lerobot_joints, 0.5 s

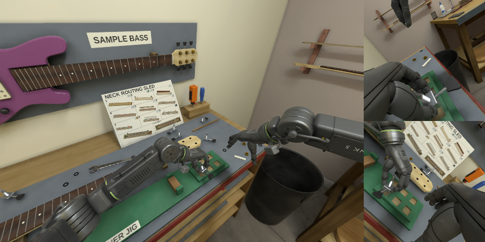R joints 113 73 -111 120 -93 51 -164, 482 -242 184, 0 0 -100, 83 56 0, 81, tips 13 -10 103, 18 89 104, 3 90 105, -11 90 102, -24 88 86. L joints 51 12 -57 88 61 -57 1, 512 -120 75, -8 -30 -95, -52 83 -22, 20, tips 13 -22 105, 19 -54 106, 5 -55 105, -8 -36 47, -18 -35 42. Torso joints 777. Base. Head -4 34. Camera 142 -8 565, 82 -6 -56, -7 -100 0
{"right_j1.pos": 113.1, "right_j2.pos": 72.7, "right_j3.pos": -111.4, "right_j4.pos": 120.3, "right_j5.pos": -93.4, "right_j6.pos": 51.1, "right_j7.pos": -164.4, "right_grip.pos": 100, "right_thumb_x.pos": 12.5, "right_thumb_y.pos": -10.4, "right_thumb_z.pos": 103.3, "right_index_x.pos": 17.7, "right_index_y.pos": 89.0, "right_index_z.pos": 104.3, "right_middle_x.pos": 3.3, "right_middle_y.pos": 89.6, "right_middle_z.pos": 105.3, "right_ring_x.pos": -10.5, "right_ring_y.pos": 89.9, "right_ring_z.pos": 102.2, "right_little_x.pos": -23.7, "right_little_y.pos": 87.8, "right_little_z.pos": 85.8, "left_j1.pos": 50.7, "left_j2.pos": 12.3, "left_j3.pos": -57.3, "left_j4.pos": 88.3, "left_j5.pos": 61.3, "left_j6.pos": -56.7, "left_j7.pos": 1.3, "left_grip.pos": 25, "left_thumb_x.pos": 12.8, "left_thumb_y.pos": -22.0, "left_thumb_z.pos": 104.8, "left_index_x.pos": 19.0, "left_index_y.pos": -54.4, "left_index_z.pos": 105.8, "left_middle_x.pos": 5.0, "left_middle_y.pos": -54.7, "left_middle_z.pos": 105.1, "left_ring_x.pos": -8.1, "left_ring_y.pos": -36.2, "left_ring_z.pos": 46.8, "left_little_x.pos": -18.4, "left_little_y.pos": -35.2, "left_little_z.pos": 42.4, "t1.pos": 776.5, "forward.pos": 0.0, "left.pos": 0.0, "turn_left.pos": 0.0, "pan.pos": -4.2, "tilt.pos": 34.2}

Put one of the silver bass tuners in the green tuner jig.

{"right_j1.pos": 113.1, "right_j2.pos": 72.7, "right_j3.pos": -111.4, "right_j4.pos": 120.2, "right_j5.pos": -93.4, "right_j6.pos": 51.1, "right_j7.pos": -164.5, "right_grip.pos": 100, "right_thumb_x.pos": 12.5, "right_thumb_y.pos": -10.3, "right_thumb_z.pos": 103.3, "right_index_x.pos": 17.8, "right_index_y.pos": 89.0, "right_index_z.pos": 104.3, "right_middle_x.pos": 3.3, "right_middle_y.pos": 89.6, "right_middle_z.pos": 105.3, "right_ring_x.pos": -10.6, "right_ring_y.pos": 89.9, "right_ring_z.pos": 102.2, "right_little_x.pos": -23.7, "right_little_y.pos": 87.8, "right_little_z.pos": 85.8, "left_j1.pos": 50.1, "left_j2.pos": 12.2, "left_j3.pos": -57.1, "left_j4.pos": 86.5, "left_j5.pos": 62.9, "left_j6.pos": -56.1, "left_j7.pos": -0.4, "left_grip.pos": 6, "left_thumb_x.pos": 14.8, "left_thumb_y.pos": -44.8, "left_thumb_z.pos": 97.6, "left_index_x.pos": 17.6, "left_index_y.pos": -41.0, "left_index_z.pos": 101.6, "left_middle_x.pos": 4.4, "left_middle_y.pos": -45.9, "left_middle_z.pos": 101.3, "left_ring_x.pos": -8.2, "left_ring_y.pos": -35.9, "left_ring_z.pos": 46.7, "left_little_x.pos": -18.2, "left_little_y.pos": -35.2, "left_little_z.pos": 42.4, "t1.pos": 776.5, "forward.pos": 0.0, "left.pos": -0.2, "turn_left.pos": 0.0, "pan.pos": -4.2, "tilt.pos": 34.2}
